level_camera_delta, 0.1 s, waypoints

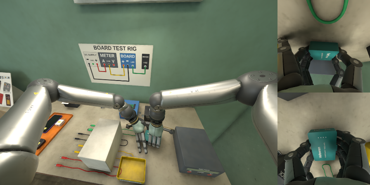R 104 567 294, 7 100 -3, -33 -1 -94, 63, tips 0 -42 145, 23 38 146, 0 38 146, -23 38 146. L 60 577 311, 55 81 -19, 33 0 95, 63, tips 0 41 145, 23 -97 134, 0 -40 146, -23 -101 131. Base. Camera 594, 0 59 80, 100 0 0

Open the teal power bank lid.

R500498500500500500486t500550479i500471493m500470493r500471493 L500500500500500500484t500454481i500502502m500564464r500506504 B500500500
